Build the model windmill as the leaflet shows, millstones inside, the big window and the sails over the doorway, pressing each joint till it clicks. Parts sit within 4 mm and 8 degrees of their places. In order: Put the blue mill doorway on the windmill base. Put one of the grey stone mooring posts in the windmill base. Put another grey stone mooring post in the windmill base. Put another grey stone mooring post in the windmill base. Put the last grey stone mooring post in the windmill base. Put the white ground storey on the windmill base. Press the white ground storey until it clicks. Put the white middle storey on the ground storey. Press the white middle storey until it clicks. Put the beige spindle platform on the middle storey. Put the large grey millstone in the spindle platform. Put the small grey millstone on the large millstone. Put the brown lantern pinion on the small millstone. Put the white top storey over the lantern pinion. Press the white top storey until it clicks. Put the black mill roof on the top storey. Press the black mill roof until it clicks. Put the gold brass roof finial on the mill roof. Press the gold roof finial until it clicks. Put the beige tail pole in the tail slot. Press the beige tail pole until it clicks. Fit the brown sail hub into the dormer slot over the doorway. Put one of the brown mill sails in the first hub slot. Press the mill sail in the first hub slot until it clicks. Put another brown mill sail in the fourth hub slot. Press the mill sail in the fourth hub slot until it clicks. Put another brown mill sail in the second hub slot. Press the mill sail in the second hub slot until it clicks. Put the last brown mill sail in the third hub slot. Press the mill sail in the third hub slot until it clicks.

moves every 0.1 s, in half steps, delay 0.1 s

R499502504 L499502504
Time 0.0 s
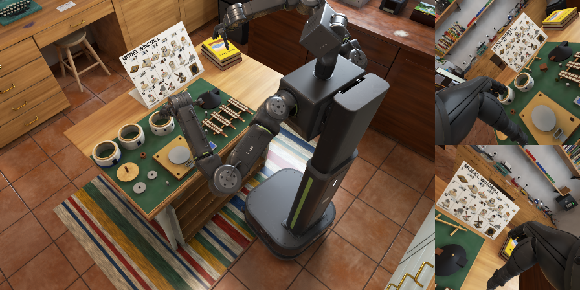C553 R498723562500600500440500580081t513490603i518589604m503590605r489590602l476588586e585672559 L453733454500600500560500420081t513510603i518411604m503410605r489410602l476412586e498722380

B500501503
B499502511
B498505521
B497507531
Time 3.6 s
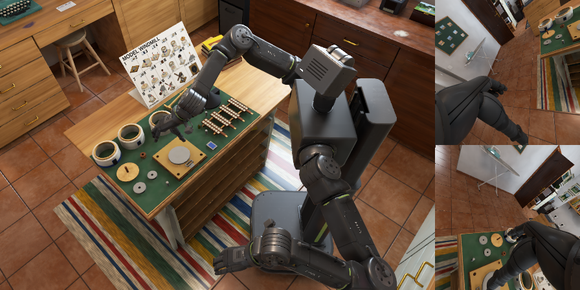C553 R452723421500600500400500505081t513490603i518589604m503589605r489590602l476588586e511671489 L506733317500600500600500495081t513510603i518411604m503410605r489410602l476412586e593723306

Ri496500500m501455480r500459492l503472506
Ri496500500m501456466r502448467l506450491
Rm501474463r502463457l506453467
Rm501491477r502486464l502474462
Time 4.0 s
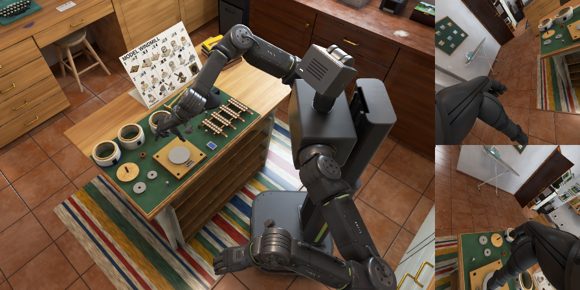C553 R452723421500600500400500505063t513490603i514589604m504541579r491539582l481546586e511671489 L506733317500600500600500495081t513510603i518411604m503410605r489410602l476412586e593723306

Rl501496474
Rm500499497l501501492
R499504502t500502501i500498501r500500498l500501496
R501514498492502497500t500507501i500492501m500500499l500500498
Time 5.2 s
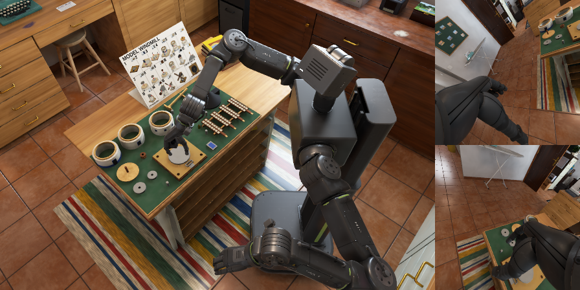C553 R459735415517593467403523513034t513506605i513569606m505537563r492534556l482533550e507679495 L506733317500600500600500495081t513510603i518411604m503410605r489410602l476412586e593723306

R524536483463518473500t500502499m500499500r500500501
R525534484464518471500t500501500m500500501r500500501
R524530486466520473500
R523526487467522471500
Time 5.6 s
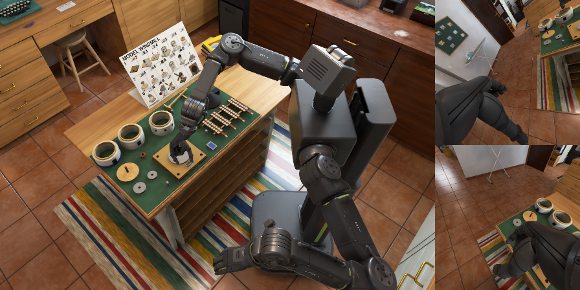C553 R463740411525582448409539516030t513509604i513568606m505536562r492534556l483533550e505686500 L506733317500600500600500495081t513510603i518411604m503410605r489410602l476412586e593723306

R520524488467522471500
R520522488468522469500
R519520489468522469500
R517518491470522471500e497524508
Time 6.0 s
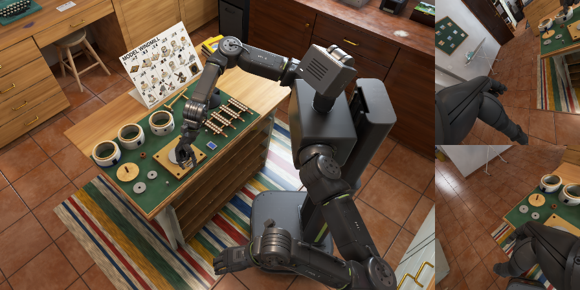C553 R468744407530562428421559518029t513511605i513568606m505537563r492534556l483533550e504693504 L506733317500600500600500495081t513510603i518411604m503410605r489410602l476412586e593723306

R516516492471524469500e498520509
R515514494471524469500e500518510
R514512496472524468500
R511512496472526468500
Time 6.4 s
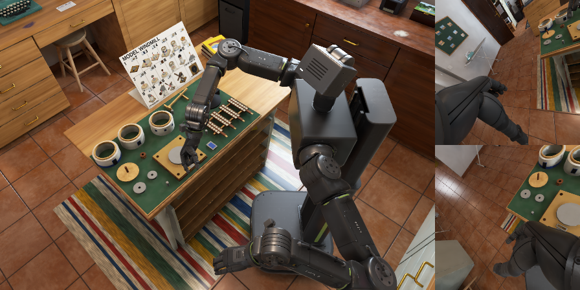C553 R471745405528543414436575516029t513511605i513568606m505537563r492534556l483533550e504698508 L506733317500600500600500495081t513510603i518411604m503410605r489410602l476412586e593723306

R510510497472526468500
R508510499472526468500
R507508501474524469500
R506508502475524467500
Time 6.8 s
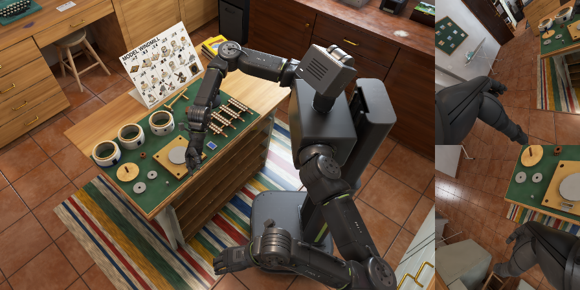C553 R473746403520523405453588512029t513511605i513568606m505537563r492534556l483533550e505703512 L506733317500600500600500495081t513510603i518411604m503410605r489410602l476412586e593723306

R503506502475526467500
R502508504476526466500
R499506507476526466500
R498508509476526466500
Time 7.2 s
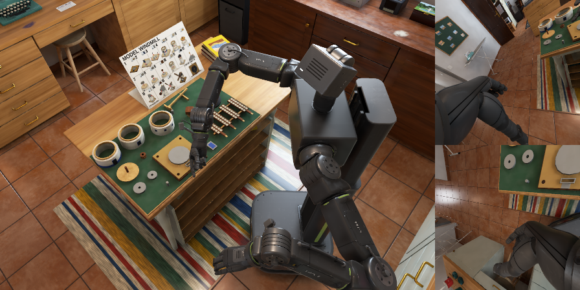C553 R474746403508506400473596504029t513511605i513568606m505537563r492534556l483533550e506708515 L506733317500600500600500495081t513510603i518411604m503410605r489410602l476412586e593723306

R497506510476526466500
R494508511478526467500
R493508512478528467500
R493508512478528467500
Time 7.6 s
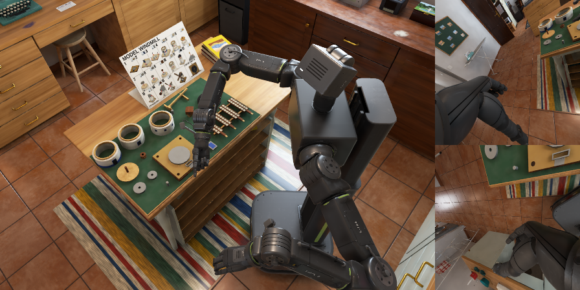C553 R473746405492492401492599493029t513511605i513568606m505537563r492534556l483533550e508712518 L506733317500600500600500495081t513510603i518411604m503410605r489410602l476412586e593723306

R492510517479528465500
R489510520479526465500
R487510520479526465500
R485512522479528465500
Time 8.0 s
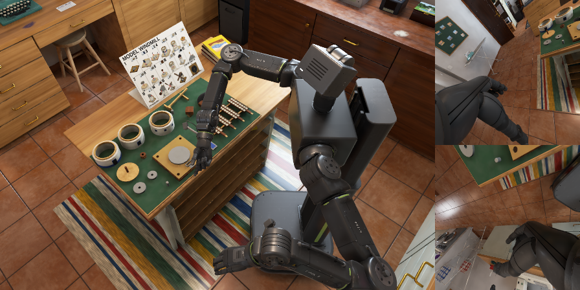C553 R472747407473483405510597480029t513511605i513568606m505537563r492534556l483533550e509713520 L506733317500600500600500495081t513510603i518411604m503410605r489410602l476412586e593723306

R485512522479528465500
R486512524479528465500
R486514524479526465500e494452485
R486514527479526465500e496462489
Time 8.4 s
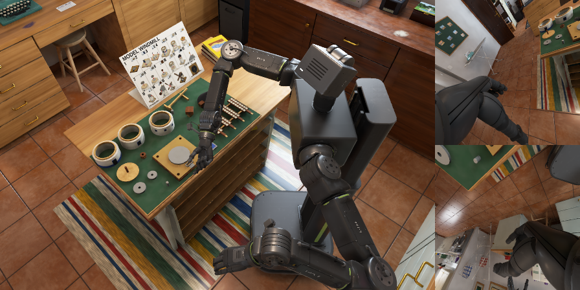C553 R470749410453479414525590465029t513511605i513568606m505537563r492534556l483533550e509709521 L506733317500600500600500495081t513510603i518411604m503410605r489410602l476412586e593723306

R486516527479526465500
R488516528479528465500
R490520528480528464500
R490520528482528465500
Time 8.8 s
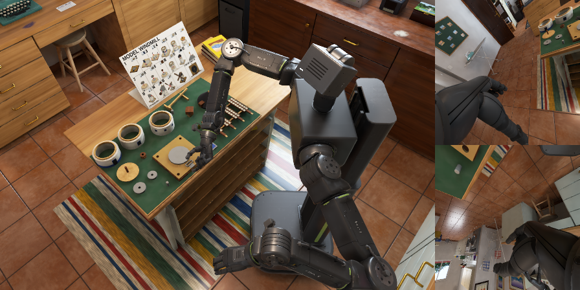C553 R468751415436480426535578449029t513511605i513568606m505537563r492534556l483533550e510707522 L506733317500600500600500495081t513510603i518411604m503410605r489410602l476412586e593723306

R489520530482528465500
R489522532481528467500
R491522534479528465500
R493524535481528467500
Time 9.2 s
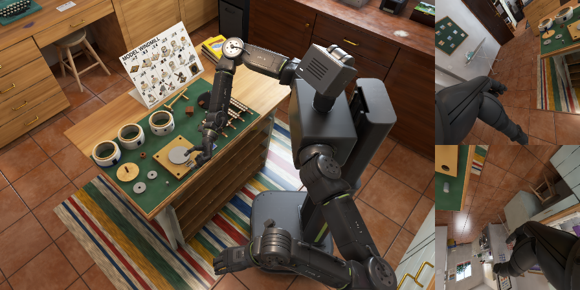C553 R467754420421487440540564434029t513511605i513568606m505537563r492534556l483533550e511707524 L506733317500600500600500495081t513510603i518411604m503410605r489410602l476412586e593723306

R493524535481528467500
R495526535481530467500e498496496
R494528536481530467500
R496528537481530467500
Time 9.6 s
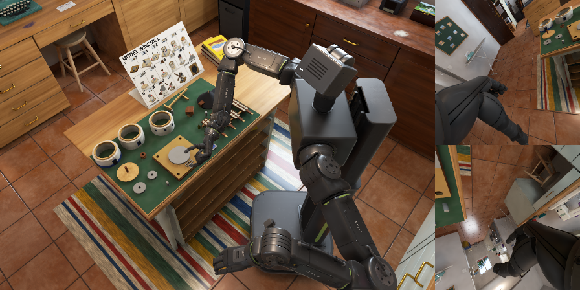C553 R466758426410498456538547421029t513511605i513568606m505537563r492534556l483533550e513709527 L506733317500600500600500495081t513510603i518411604m503410605r489410602l476412586e593723306

R497528539481530467500
R499530540481530467500
R500532541481532467500
R502532540482532468500
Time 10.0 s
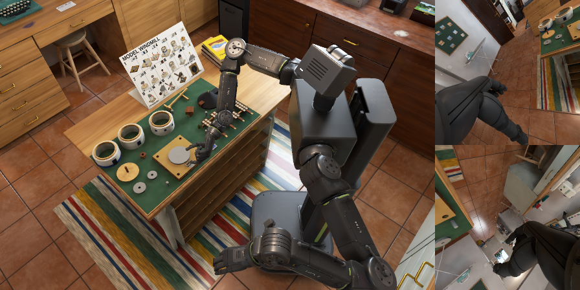C553 R466763433405513472531531410029t513511605i513568606m505537563r492534556l483533550e515712530 L506733317500600500600500495081t513510603i518411604m503410605r489410602l476412586e593723306

R503534541482532468500
R505534542482532468500
R506536543482532468500e503506502
R508536545484534469500e503504505
